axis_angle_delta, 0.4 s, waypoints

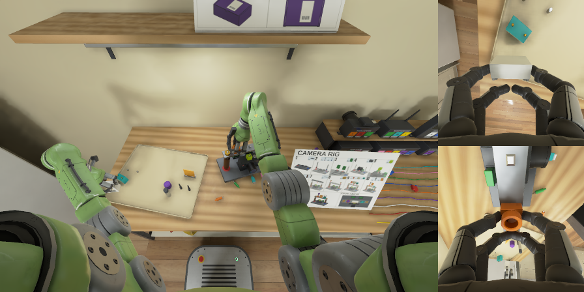R 549 -67 1027, -8 25 -97, -95 -32 0, 27, tips 18 -20 146, 18 23 146, -18 5 140, -18 -5 140. L 390 517 942, 0 0 -100, 14 -99 0, 60, tips 18 37 147, 18 -39 147, -18 -9 141, -18 9 141. Base. Head 0 52. Camera 109 2 1615, 61 0 -79, 0 -100 0

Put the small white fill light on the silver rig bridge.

right position: 0.0 0.0 -0.3; rotation: 0.08 -0.16 0.98 0.4; gripper: 1.3; thumb: 0.0 3.4 -1.9; index: 0.0 -4.7 -2.9; middle: 0.0 -2.8 -1.9; ring: 0.0 2.7 -1.9
left position: 0.0 0.0 0.0; gripper: 4.5; thumb: 0.0 -2.3 -0.5; index: 0.0 3.5 -0.9; middle: 0.0 0.2 -0.1; ring: 0.0 -0.2 -0.1
base: 0.0 0.0 0.0
